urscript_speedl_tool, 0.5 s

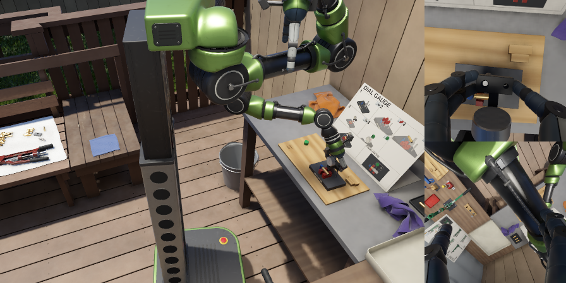R 188 416 809, 2 100 0, 15 0 99, 126, tips 0 -75 146, 12 74 147, -12 74 147. L 514 1072 1066, 29 95 12, 35 2 -94, 46, tips 0 31 145, 12 -32 146, -12 -32 146. Base. Camera 2017, -1 66 75, 100 1 0

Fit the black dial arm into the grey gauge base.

speedl(in_tool([0.000, 0.000, 0.000, 0.00, 0.00, 0.00]), a=5) # right
rq_move(0) # right
set_thumb([0.000, 0.000, 0.000]) # right
set_index([0.000, 0.000, 0.000]) # right
set_middle([0.000, 0.000, 0.000]) # right
speedl(in_tool([-0.009, 0.001, 0.022, 0.00, 0.00, 0.00]), a=5) # left
rq_move(192) # left
set_thumb([0.000, 0.000, 0.000]) # left
set_index([0.000, 0.000, 0.000]) # left
set_middle([0.000, 0.000, 0.000]) # left
set_base([0.000, 0.000, 0.000])
